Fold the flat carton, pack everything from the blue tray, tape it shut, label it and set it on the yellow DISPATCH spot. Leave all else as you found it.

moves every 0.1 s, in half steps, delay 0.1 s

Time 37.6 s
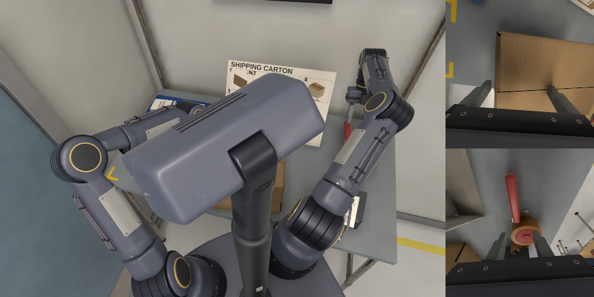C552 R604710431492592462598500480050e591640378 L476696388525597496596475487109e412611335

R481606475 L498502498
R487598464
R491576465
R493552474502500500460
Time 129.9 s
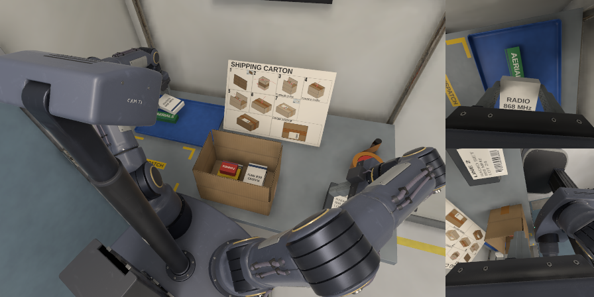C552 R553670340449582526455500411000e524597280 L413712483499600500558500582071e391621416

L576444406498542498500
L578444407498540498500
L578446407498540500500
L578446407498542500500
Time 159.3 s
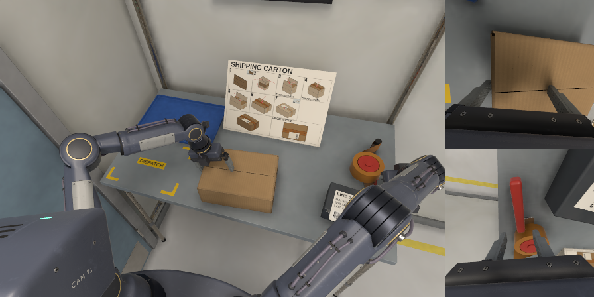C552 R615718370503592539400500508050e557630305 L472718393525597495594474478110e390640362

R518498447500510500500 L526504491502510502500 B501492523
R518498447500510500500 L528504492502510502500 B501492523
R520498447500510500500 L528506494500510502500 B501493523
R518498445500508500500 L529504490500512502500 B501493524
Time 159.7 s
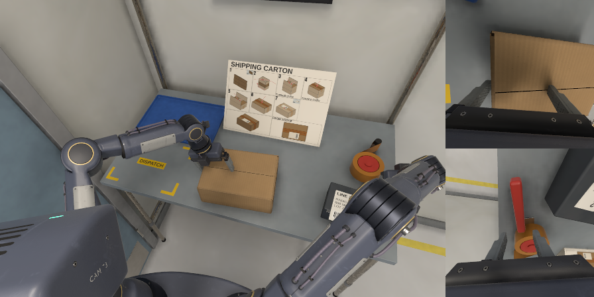C552 R615718370503592539400500509050e558626306 L472718393525597495594475478110e391642358

R519498443500510500500 L530504492500512502500 B500492524
R519498443500510500500 L528504492500510502500 B500492524
R521496443500510500500 L529504490502510502500e528516510 B501492524
R518496445500510500500 L528504492502510502500 B501492524
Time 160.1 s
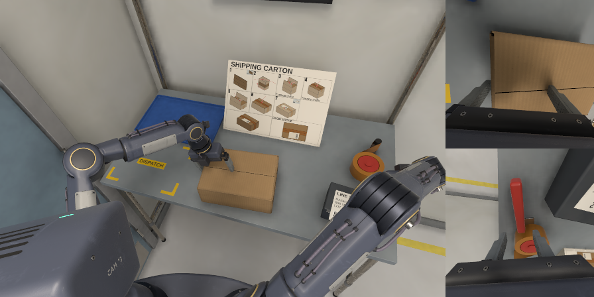C552 R615718370503592539400500508050e559623308 L472718393525597495594475477110e393643355

R518498445500510500500 L530506492500510502500 B501492524
R518498445500508500500 L529504490500510502500 B501493524
R517498449498508500500 L528504492500510502500 B500493522
R515498450498508500500 L526504493500510502500 B500493521
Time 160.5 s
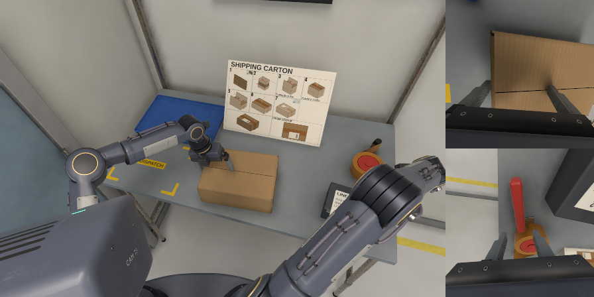C552 R615718370503592539400500508050e560620310 L472718393524597495594475478110e394645353

R517498450500508500500 L526504491500510502500 B501493521
R517498452500508500500 L524504491502510502500 B501494520
R516498456500508500500 L524504493502508502500 B500494519
R513498458500508500500 L520504492500508502500 B500494517
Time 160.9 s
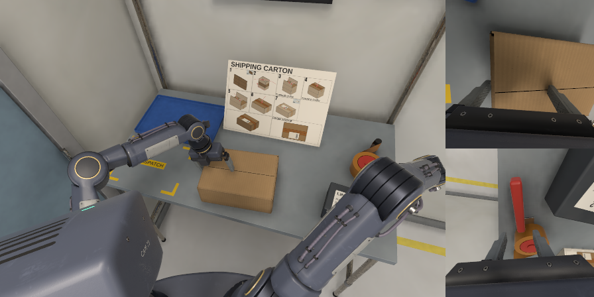C552 R615718370503592538400500508050e560618313 L472718393524597495594475477110e396646350

R512498462500506500500 L518504492500508502500 B500495516
R512496466500506500500 L520506494500506500500 B501495515
R509498469500506500500 L515506495500506500500 B501496513
R508500473500504500500 L513504495500506502500 B500496511
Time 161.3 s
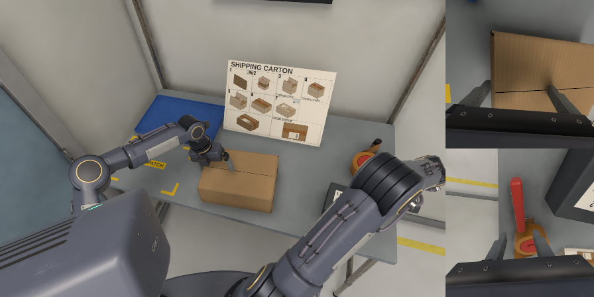C552 R615718370503592539400500508050e560617314 L472718393525597495594475478110e397647348

R507498477500504500500 L511504494 B500497509
R506496481 L509504496502504502500 B500498508
R503496486500502500500 L509504496 B500498506
R501498488 L505504497500502502500 B500498504
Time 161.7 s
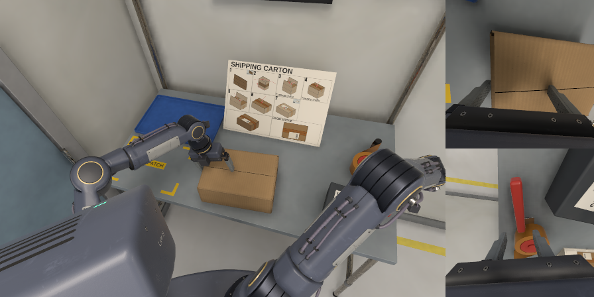C552 R615718370503592539400500508050e560616316 L472718393524597495594475477110e398647347

B500499502
hold
L501504496500502500500
hold
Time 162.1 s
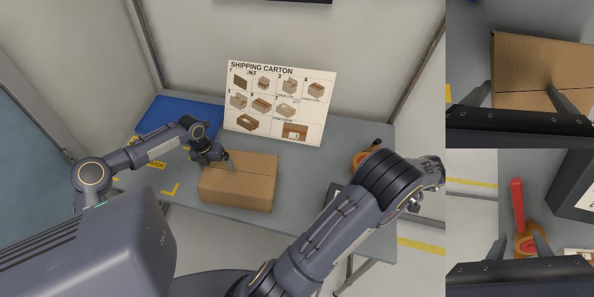C552 R615718370503592538400500508050e561616316 L472718393524597495594475478110e399647346

hold
R499530512 L498502498500500500500
R498562526 L498504498
R499570531
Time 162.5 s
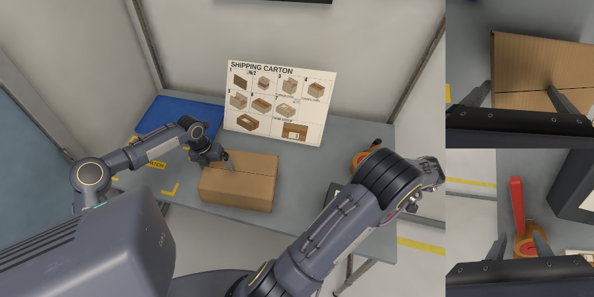C552 R615723372503592538400499508050e562617317 L472718393525597495594474478110e398648346

R500562529502498498500
R497550522
R499536514500500498460
R499518506500500498460
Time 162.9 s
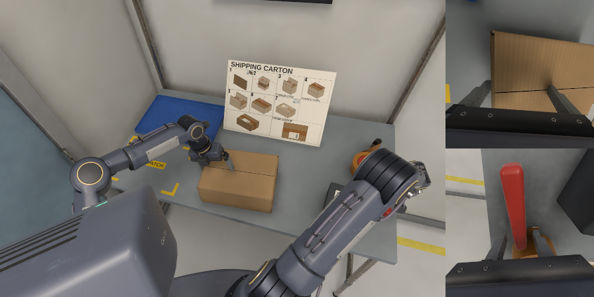C552 R616736378503592539400500507050e566627324 L472718393525597495594474478110e398647346

R498504500500500500460
hold
R500496498500500500460
R498496500500500500472
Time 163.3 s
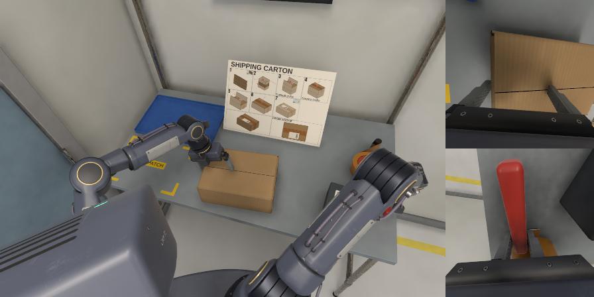C552 R616738379503592539400500507023e567629325 L472718393525597495594474478110e398647346

hold
hold
R498490498
R498450498
R498406500503496497500
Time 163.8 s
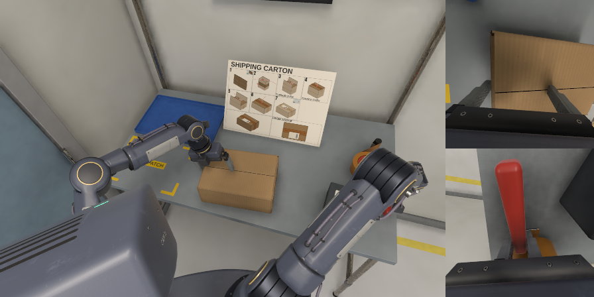C552 R616738379503592538400500507022e567628325 L472718393525597495594474478110e398648346

R494382499501486486500
R489380495497474475500
R484386499494462464500
R484394499493456457500
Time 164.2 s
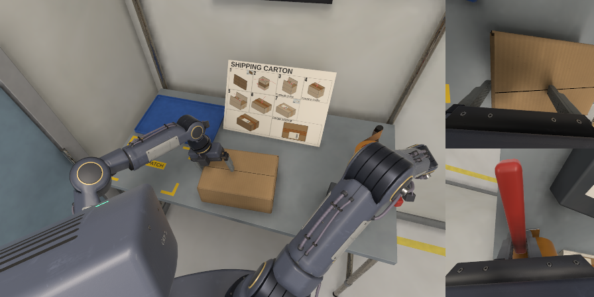C552 R614715378508593537401511496022e557615319 L472718393525597495594474478110e398647346

R480400500493452456500
R478402499494452454500
R474404498494454454500
R469406499493454456500
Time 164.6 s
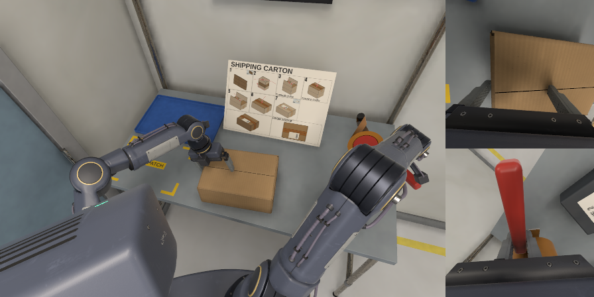C552 R611694378527589537417541461022e546603309 L472718393525597495594474478110e398648346

R463408500493452456500
R459412501493454456500
R452416502492452453500
R449426501491452455500
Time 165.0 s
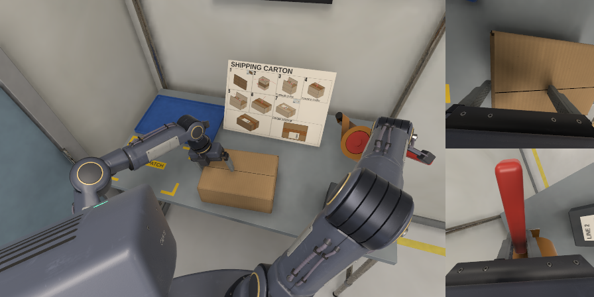C552 R603675379543579544454560435022e540597292 L472718393525597495594474478110e398648346

R445442500493452456500
R438454501493452456500
R428468501491452455500
R424482502491454455500
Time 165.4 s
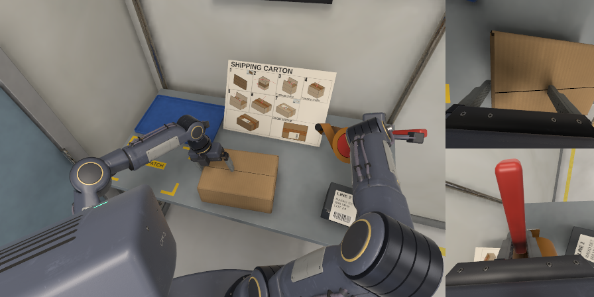C552 R591662379550566556504563422022e541597275 L472718393525597495594474478110e398648346

R418494502492452453500
R418502500491452455500
R420510499491454457500
R418518500491454457500
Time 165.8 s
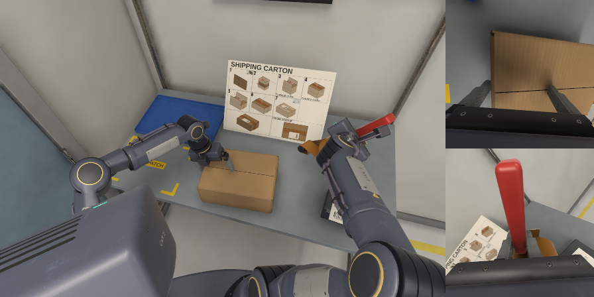C552 R575661380549553569551547428022e542598267 L472718393525597495594474478110e398648346

R418530500491454457500
R420538499491454457500
R420542499491456457500
R420544499493458459500
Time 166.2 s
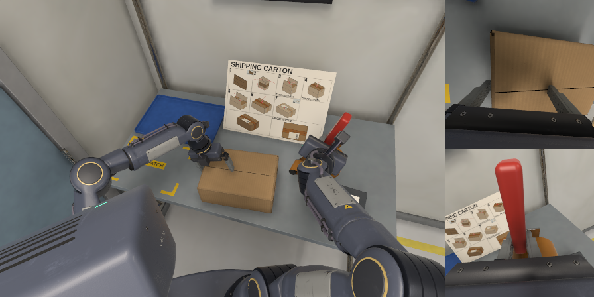C552 R557667381538543582584520450022e543598268 L472718393525597495594474478110e398648346

R424544502493464466500
R428544503494472472500
R438538505497484485500
R449530507
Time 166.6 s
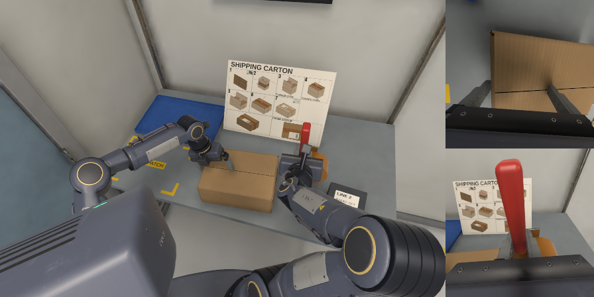C552 R541678382527539588596494474022e542597279 L472718393525597495594474478110e398648346

R459516507
R468502505500500498500
R482496500
hold
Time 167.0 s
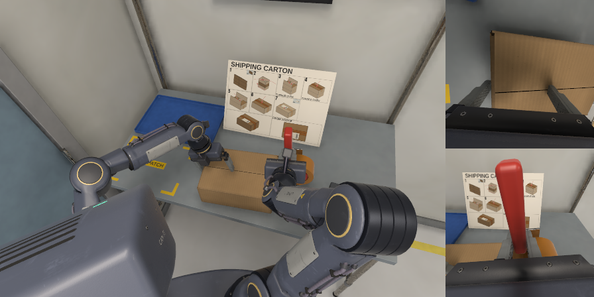C552 R532682383525539588597491476022e539596290 L472718393525597495594474478110e398648346

hold
R496496499
R496494499
R490488500
R484482500
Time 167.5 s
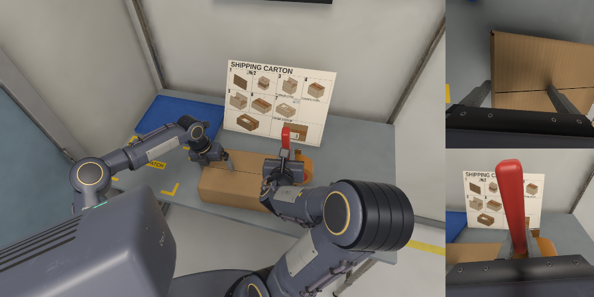C552 R531682384526539588597490476022e538596291 L472718393525597495594474478110e398648346

R484470500
R487460501
R487456501503498507500
R484456500501498504500
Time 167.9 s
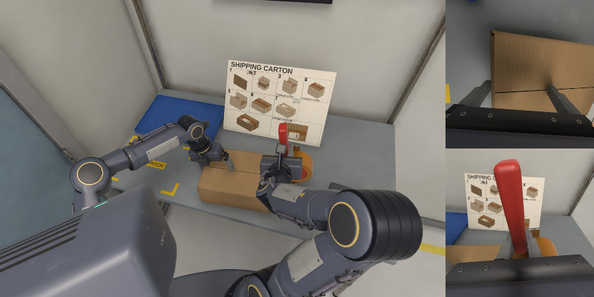C552 R530677384527539588596488476022e540596287 L472718393525597495594474478110e398648346

R479458502500500500500
R475460503501500496500
R459472507500498492500
R446484511498498489500
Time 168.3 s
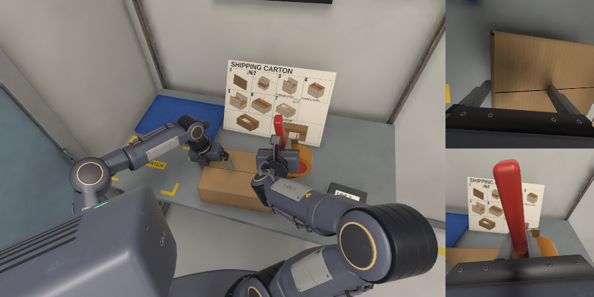C552 R527670385529539587596482476022e542597282 L472718393525597495594474478110e398648346

R436496513499500487500
R429500515499498494500
R431502514498498498500
R436502511498498500500 L497502495500498500500
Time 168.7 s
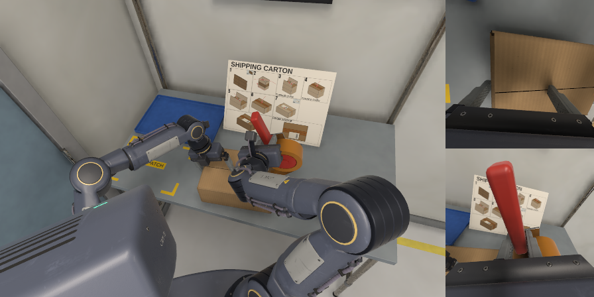C552 R516668388534537587592469477024e536596293 L472718393525597495594474478110e398648346

R449506507497498497500 L478488481498488489500
R469512503496500489500 L460470467496476479500
R473514502495500485500 L459470446495464468500
R472516504493500484500 L472482430493456459500
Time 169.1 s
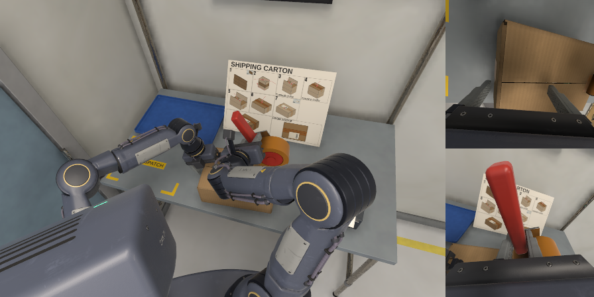C552 R505669390537535586589461478024e528595302 L467715389533594496593466487110e388645343

R472516504493500484500 L479488426489452455500e385496436
R468518505494500482500 L482490431488452452500e396506434
R453522510492500480500 L496496446484454451500e415524447
R435526514493500476500 L510502463483456449500e432548465
